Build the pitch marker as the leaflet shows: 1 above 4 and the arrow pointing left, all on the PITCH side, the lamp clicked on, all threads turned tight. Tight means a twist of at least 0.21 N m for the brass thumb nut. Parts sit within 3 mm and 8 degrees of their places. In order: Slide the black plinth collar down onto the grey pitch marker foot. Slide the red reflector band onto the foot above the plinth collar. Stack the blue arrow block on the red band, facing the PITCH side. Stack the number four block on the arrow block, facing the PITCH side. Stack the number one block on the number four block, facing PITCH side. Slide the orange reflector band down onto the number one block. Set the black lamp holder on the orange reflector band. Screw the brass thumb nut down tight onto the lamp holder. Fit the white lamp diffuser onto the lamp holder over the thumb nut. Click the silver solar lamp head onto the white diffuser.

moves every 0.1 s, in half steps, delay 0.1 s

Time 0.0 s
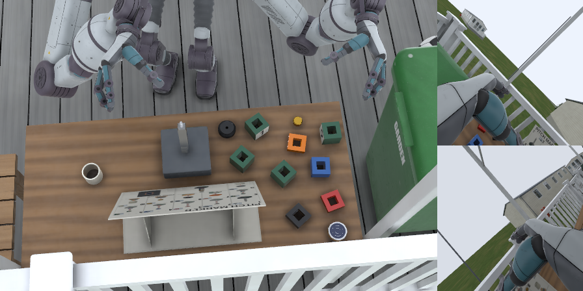C569 R443845420548518414417478449119t521486652i530630654m506630655e366930474 L585859440432521430429506571119t521513652i530370654m506370654e575958531

hold
R500496500e517512505 L500496500e505496507
R500486502e555534519 L500488500e512484521
R502474502e582540530 L502476502e515472529
R504462503498500500500e589528536 L502464502e514460531
R500454502e589514536 L502456502e517452530
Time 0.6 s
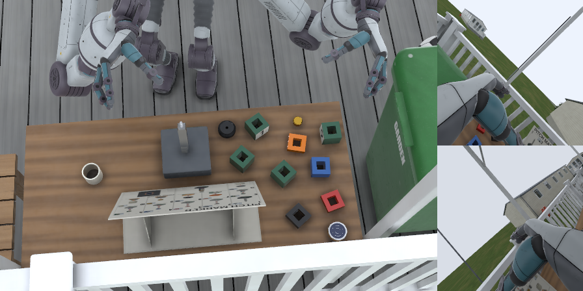C569 R443841421549518415417478448119t521486652i530630654m506630655e376935477 L585855440432520430429506571119t521513652i530370654m506370654e577954534

R498448500e594502531 L500448502e522448525
R500450500e582490526 L500448500498500500500e517450518
R502454500e567484523 L500454500e511452514
R500456500498502500500e557480523 L500456500e510456512
R500460500e546478523 L500460500e506458511
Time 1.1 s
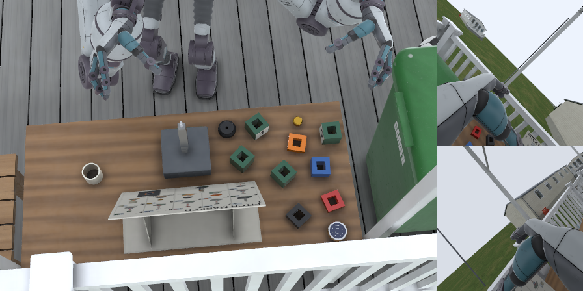C569 R443827421549518415417478448119t521486652i530630654m506630655e399934484 L585842440431520430430506571119t521513652i530370654m506370654e582940540

R500460500e544476523 L500460500e504458509
R500458500e547474521 L500458500e506458509
R500460500e542472523 L500460500e504458509
R502458500e547470521 L500458500e504456509
R500456500e549466522 L500456500e507456507
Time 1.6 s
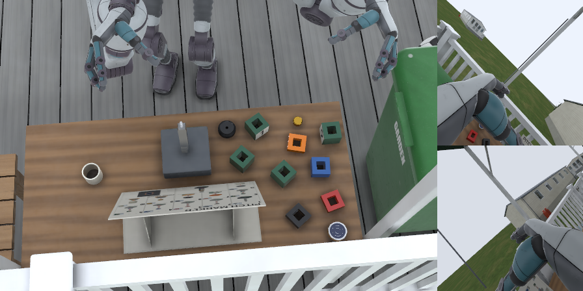C569 R443815421549518414417478448119t521486652i530630654m506630655e414925491 L585829440431520430430506571119t521513652i530370654m506370654e585926543

R500456500e546466523 L500458500e505456507
R500458500e546466525 L500458500e504456509
R500458500e548464526 L500458500e504456509
R500458500e551464528 L500458500e504456509
R500460500e555462533 L500460500e502456509
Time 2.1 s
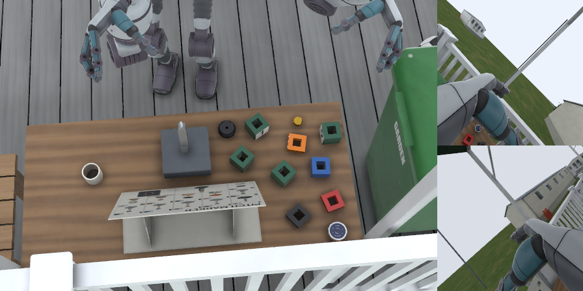C569 R443804421549517414417478448119t521486652i530630654m506630655e424917495 L585819440431520430430506571119t521513652i530370654m506370654e586916545

R500464500e557464540 L500464500e500458512
R500474498e554468549 L500472500e495462517
R498486498e558476548 L500484500e497472518
R498498498e554488537 L500496498502500500500e501486515
Re533496517 L500504498
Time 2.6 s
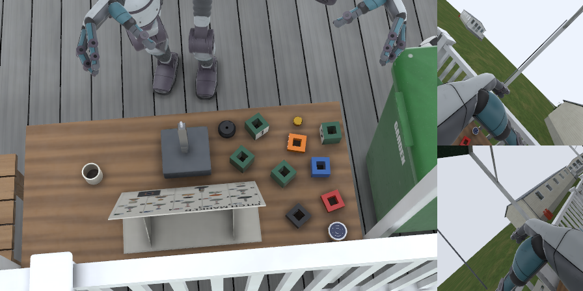C569 R443798421549518414417478448119t521486652i530630654m506630655e439907506 L585812440431520430430506571119t521513652i530370654m506370654e585906548

hold
hold
hold
hold
Ri499500500m500492500
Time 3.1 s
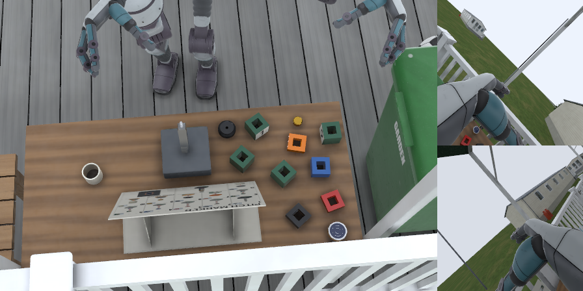C569 R443798420548518414417478449119t521486652i530630654m506630655e443907509 L585812440431521430430505571119t521513652i530370654m506370654e586905549

Ri496500500m500468494
R500500500i493500499m501439471
Ri493500499m502438446
Rm502463453
hold
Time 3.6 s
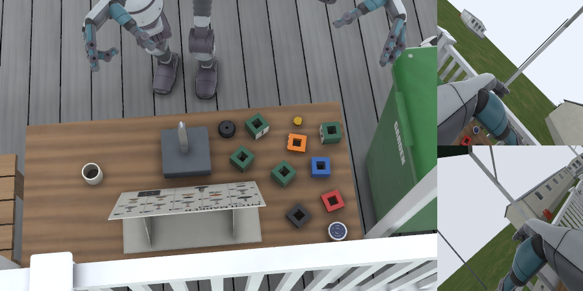C569 R443798420548517414417478449088t521486652i522629653m507560612e443907509 L585812440431521430430506571119t521513652i530370654m506370654e586905549

Rm501497491
Rm501499493
hold
hold
hold
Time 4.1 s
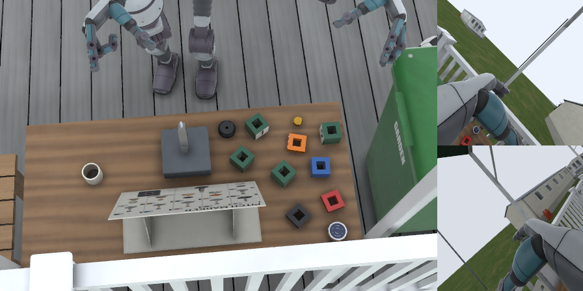C569 R443798420548517414417478449085t521486652i521629653m509554593e443907509 L585812440431521430430506571119t521513652i530370654m506370654e586905549

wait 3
Li498500500m500510500
Li496500500m500537493
Li493500499m501564468
Li494500499m502559450
Lm503533450
hold
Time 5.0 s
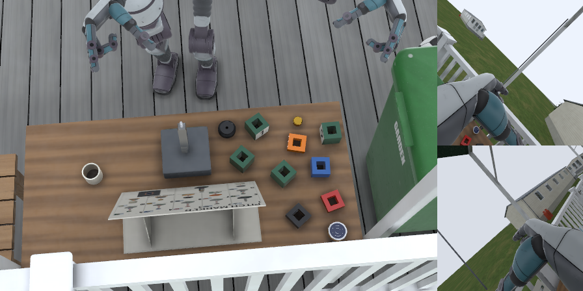C569 R443798420548517414417478449085t521486652i521629653m509554593e443907509 L585812440431521430430505571090t521514652i523371653m507435623e586905549

hold
Lm500501497
hold
Lm500500499
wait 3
R494516499504500501500t500501500i500493502e468508496 L498514491502500498500t500499500i499507502
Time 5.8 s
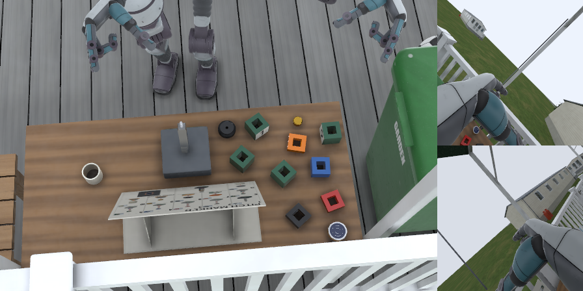C569 R443798420548517414417478449085t521486652i521629653m509554593e443907509 L585812440431521430430506571085t521514652i522371653m508446593e586905549

R486536497508500502500t500504501i500489502e430522494 L496534481505500497500t500496501i499512502
R475560493512500502500t500507501i500487501e385534496 L490556467507500493500t500493501i500514501
R465578491513500505500t500509501i500489500e349536501 L488572457510500492500t500491501i500512500
R461590490515500505500t500510501i500490500e329532509 L485584450510500490500t500490500i500510500
R459596490517500505500t500511500i500494500e324520516 L486590448513500488500t500489500i500506500
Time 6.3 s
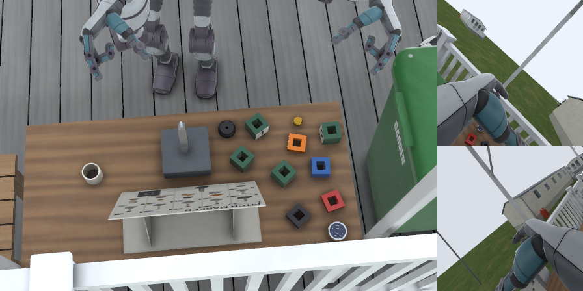C569 R438810419547525415417480448070t522494653i522614654m509554593e420914509 L583823433432527432430505571070t522506653i521387654m508446593e583907551

R461598490519500506500t500511500i500494500e324508523 L488592449513500488500t500489500i500506500
R461598490519498506500t500511500i500496500e329494528 L488590449512500490500t500494500
R459598490519498506500t500503500i500494500e360494538 L488590449512498490500t500495500
R457596490519500506500t500512500i501485499m500500497e409504549 L486590448513498488500t500495500
R461596490519500506500t500501500i499500500m500500501e446512557 L488592449513500488500i501504500m500500499
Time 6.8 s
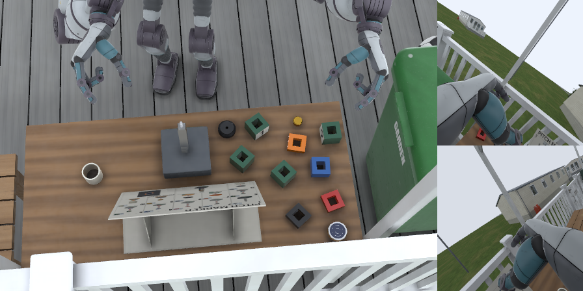C569 R427837417545540420418484446050t522509653i522604654m509554593e376916517 L580848419435541436431504572052t522493653i521395654m508446593e580910554

R463596491519500506500t500501499i500505500m500500501e458514559 L488590449512500490500t500499500i500500501m501500500
R462596488517500505500t500497500e462512558 L488590449512500490500t500499500i500499500m501500500
R459596490517500505500i500503500e463510554 L486588448511500488500m500500501
R459598490517500505500e466508550 L486590448513500488500m499500500
R459596490517502505500e468504547 L486590448512498490500
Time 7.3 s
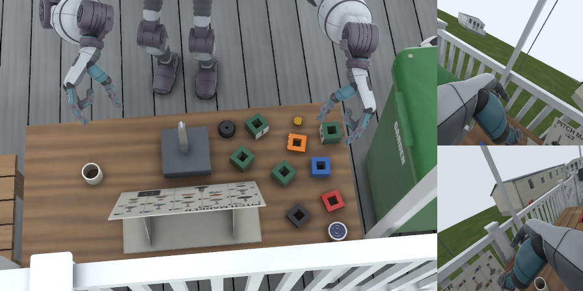C569 R416864414543555428418489443048t522511653i522604654m509554593e364920532 L577873405440554441432503573048t522489653i522396655m509446593e578911551

R462596488517502505500e471502543 L488588449510498490500
R462596488517500505500e474500540 L488590449511500488500
R461598490517500505500e475500536 L486590448513500488500
R461596490517502505500e476498530 L486590448513500488500
R459598490517502505500e479498526 L486590446513500488500
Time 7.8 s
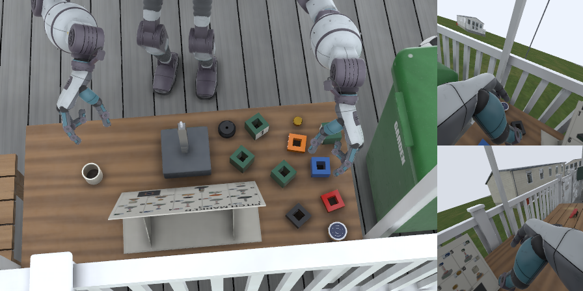C569 R405891412539568438418495443048t522511654i521605654m509554593e356920544 L573899391446566448432501573048t522489653i522395654m508445593e575912544

R462596488517500505500e482496521 L488588447510498490500
R463594489517500505500e484496517 L487586451510498490500
R465586491515502505500e487496514 L486580455510500490500
R473566493511502504500 L491560464508500491500
R481544494507500504500 L495540475505498495500
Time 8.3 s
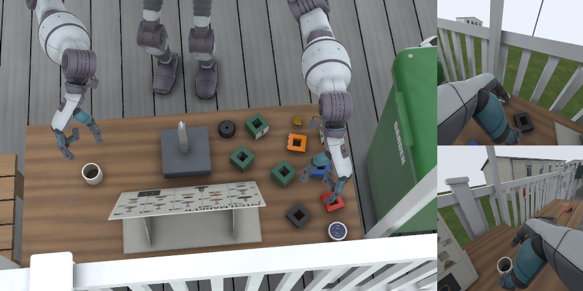C569 R395917409535578449418500443048t522511654i521605654m509554593e351919549 L570923377452576456432500574048t522489653i522395654m508446593e571913533

R490520498 L498518487
L498506498500500498500
hold
hold
L491510492
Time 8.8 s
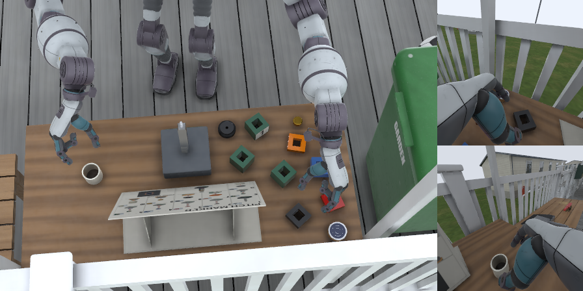C569 R392923409534581451418500443048t522511654i521605654m509554593e351919550 L569928374455578458432500573048t522489653i522395654m508446593e569913529

L483524482
L475536473
L469542470
L469544473
L476540479t500498500i500502500
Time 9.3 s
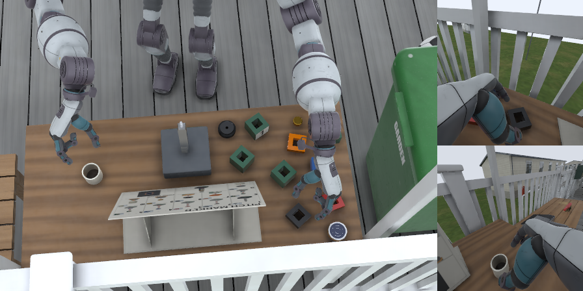C569 R392923409534581451418500443048t522511654i521605654m509554593e351919550 L564936369454578458432500574048t522489653i522395654m508446593e564915525

L483528484t500494500i500506500
L490518490t500491500i500509500
L495508495t499489500i500510500
Lt499489500i500510500
Lt500498500i500503500
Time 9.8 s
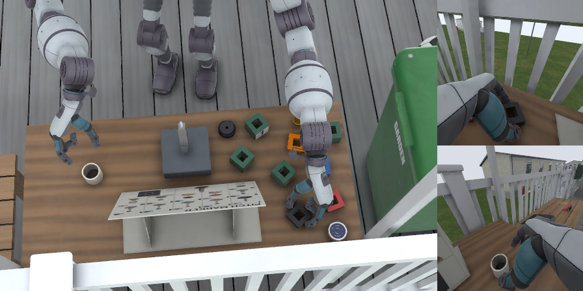C569 R392923409534581451418500443048t522511654i521605654m509554593e351919550 L560942365455578458432500573035t522480653i522404654m508446593e559916522

Lt501487498i502514498m500500497
Lt502475494i504527494m501501496
Lt503468492i505532491m501500496
Li505532492m500500496
Lt503467492i505535491m500500496
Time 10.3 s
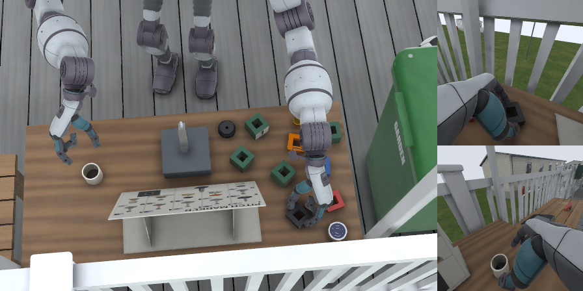C569 R392923409534581451418500443048t522511654i521605654m509554593e351919550 L560943365455578458432500573030t521477653i522407654m509446588e559916522

L500496500i505534491m500500496
L500482500m500500496
L500464502
L489444512500502500500t503469492i504531492m500500496
L476432528500506500500t503470493i503530492
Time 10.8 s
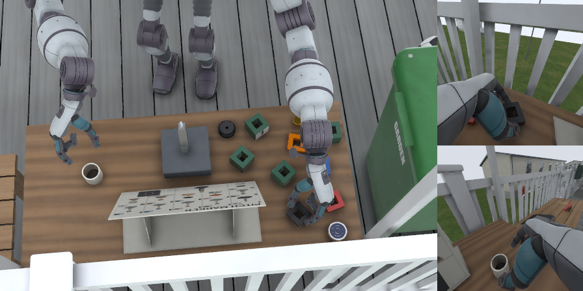C569 R392923409534581451418500443048t522511654i521605654m509554593e351919550 L560937366455578458432500573030t521477653i523408655m509446582e560916522

L461434545500512500500m500499497
L450444559502516502500t503471493i504529493
L445450565502516502500m500499499
L444452567500516500500
L442452566500518500500
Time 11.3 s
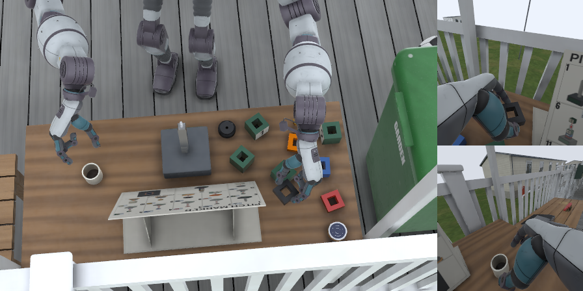C569 R392923409534580451418500443048t522511654i521605654m509554593e351919550 L547921380450578462440500580031t521477653i522407654m509445579e564916530

L443450564502518502500e530492532
L443448562502518502500e530490526
R500500500 L441448560502520500500
L438444555502520500500
L437442551502520502500
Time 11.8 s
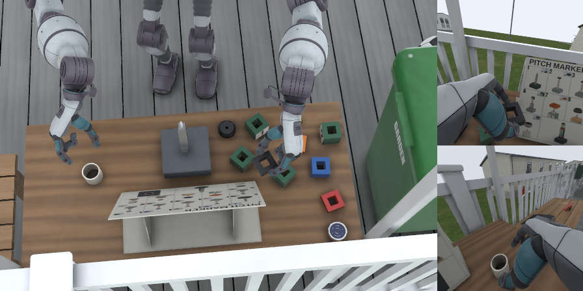C569 R392923409534580451418500443048t522511654i521605654m509554593e351919550 L531907397445578471454501589031t521477653i522407654m509444579e570915539

L436440547502520502500
L435438542502522500500
L432436536502522500500
L429434529502522502500
L428432523500522502500
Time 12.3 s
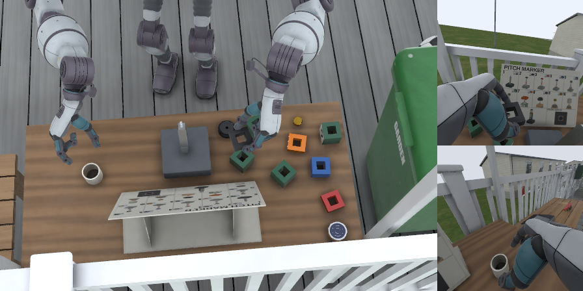C569 R392923409534581451418500443048t522511654i521605654m509554593e351919550 L513890409441578481470500595031t521477653i522408654m509444579e574912536

L429432521500522500500
L435436520502522500500
L440442517502520502500
L453456511500516502500
L470470508500510500500
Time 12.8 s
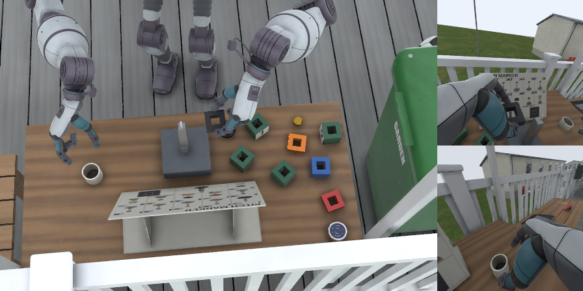C569 R392923409534581451418500443048t522511654i521605654m509554593e351919550 L496874415438578492488500599031t522477653i522408654m509444579e575907521

L485486505
L496494501502502502500
L500500500
hold
L498500500
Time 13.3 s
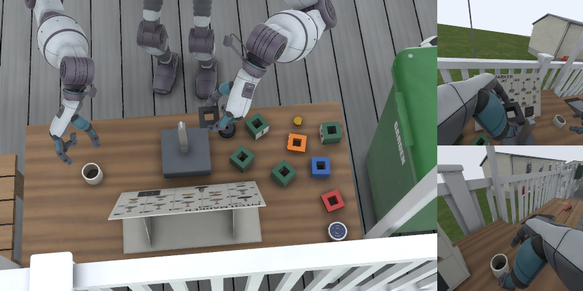C569 R392923409534581451418500443048t522511654i521605654m509554593e351919550 L493871416438578495491500600031t522477653i522407654m509444579e574906517

L482502499
L462504499
L435506498
L419508496
L425520496
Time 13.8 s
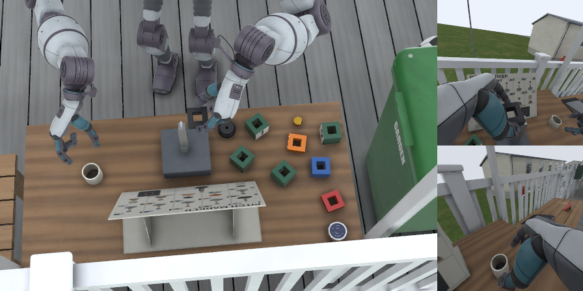C569 R392923409534581451418500443048t522511654i521605654m509554593e351919550 L480872416438578495491500600031t522477653i522407654m509444579e567908512

L447530498
L474540499
L494544501498500500500
L500540502
L500530500
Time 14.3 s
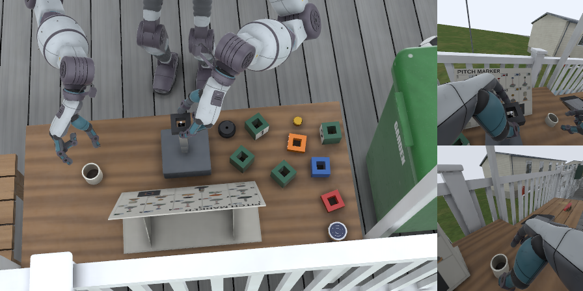C569 R392923409534581451418500443048t522511654i521605654m509554593e351919550 L473882415438578495491500600031t522477653i522407654m509444579e562912514

L500532500
L500542502t502479494i504525493
L498570508t497516504i499496501m500501514
L495606507t494520505
L499502496500500500500t489525507i498498501
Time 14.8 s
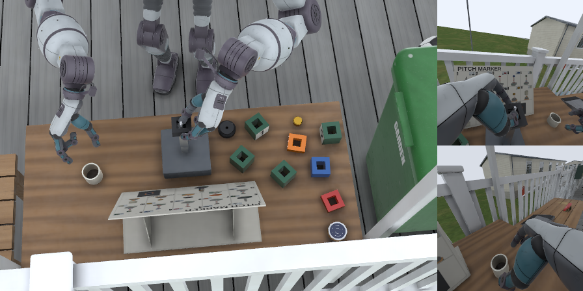C569 R393922410534580451418500443048t522511654i521605654m509554593e351919550 L475887415437577493491503600006t534454647i523410655m509446587e563913520

L492496488t481531508i499504500
Lt477536508i499505500
Lt476535504
Lt478531501i500502500
L492518509t476532500
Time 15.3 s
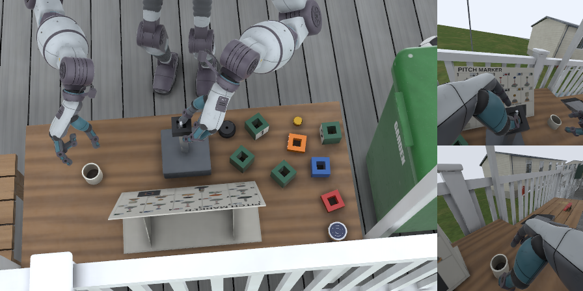C569 R392923409534581451418500443048t522511654i521605654m509554593e351919550 L475885413436577493491502600015t529463653i522411655m509446592e564913519

L493516507501502496500t476534499
L495512507503502494500t475535499
L496508509t475536498
L498504512501502494500t475535498i500502500
L500504512501502494500t477539496i500498500
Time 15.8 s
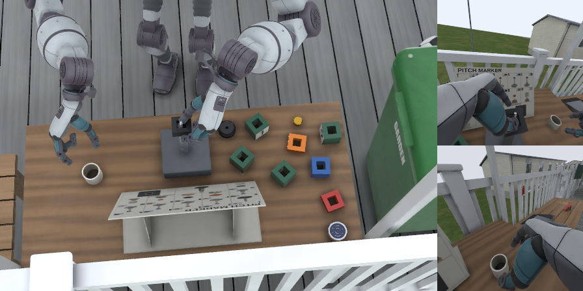C569 R392923409534581452418500443048t522511654i521605654m509554593e351919550 L474883413437578493490501600017t522466653i522412655m509446592e563912516

L500508512t478544494i499494499
Lt481548493i499491500
Lt483550493i500490500
Lt482549491i500489500
Lt482551490i500489499
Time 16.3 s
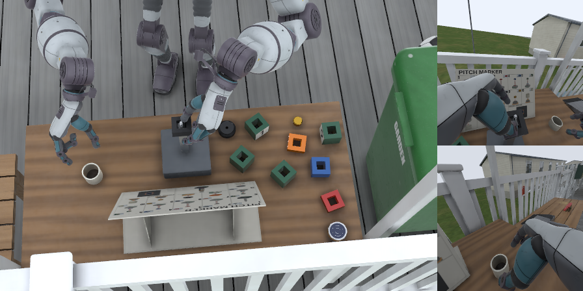C569 R392923409534581452418500443048t522511654i521605654m509554593e351919550 L475882412438578493490501599029t519473653i522402655m509445593e563912515

Lt483550490i500492500
Lt507499502
Lt515480507
Lt516476507
Lt510483503
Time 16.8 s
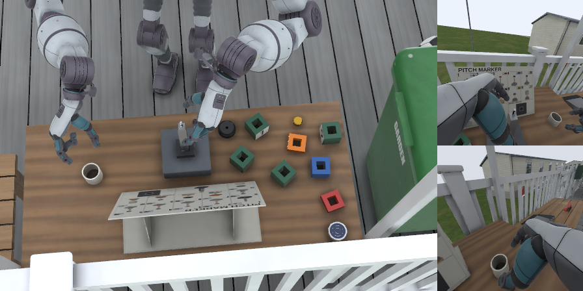C569 R392923409534581451418500443048t522511654i521605654m509554593e351919550 L474884414439579494491500600062t516501652i522392655m509445593e563912516

hold
hold
Lt501499500
hold
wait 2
L516488501t500498500i500501500
